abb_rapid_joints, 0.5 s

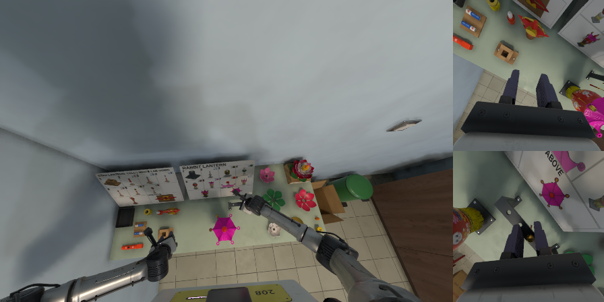R joints 4 25 -57 83 24 -44 -14, 296 -100 116, 17 33 -93, 88 -47 0, 22. L joints -6 57 -75 122 -18 -73 -69, 147 280 239, 38 16 -91, 39 -92 0, 34. Torso joints 732. Base. Camera 219 -4 1057, 40 -2 -91, -6 -100 0
T_ROB_R: MoveAbsJ [3.7,25.1,-56.8,83.2,24.3,-43.6,-14.5], vmax, fine, tool0;
T_ROB_R: g_MoveTo 21.9;
T_ROB_L: MoveAbsJ [-6.0,56.7,-75.2,122.3,-18.1,-72.6,-68.8], vmax, fine, tool0;
T_ROB_L: g_MoveTo 33.8;
Set_torso [731.6];
Set_base [0.0,0.0,0.0];

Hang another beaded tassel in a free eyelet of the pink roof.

T_ROB_R: MoveAbsJ [3.7,25.1,-56.9,83.1,24.4,-43.6,-14.5], vmax, fine, tool0;
T_ROB_R: g_MoveTo 8.1;
Set_base [0.0,-0.1,0.0];
